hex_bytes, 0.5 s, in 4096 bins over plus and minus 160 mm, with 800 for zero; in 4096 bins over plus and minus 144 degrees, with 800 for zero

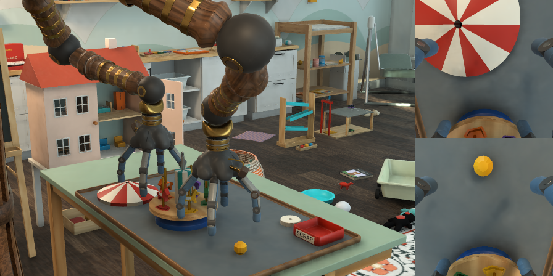R 25 597 1445, 1 100 -2, -98 1 18, 179, tips 0 -100 179, 99 0 179, 0 99 179, -100 0 179. L -173 597 1726, -2 100 1, 18 -1 98, 180, tips 0 101 179, 99 0 179, 0 -98 179, -98 0 179. Camera 679, 0 26 97, 100 1 0

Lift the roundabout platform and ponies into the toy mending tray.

7E082984480080080014C8008008008008008008008008008008008007B07D585680080080013F8008077F384C8007F38007A97F379C8007F3
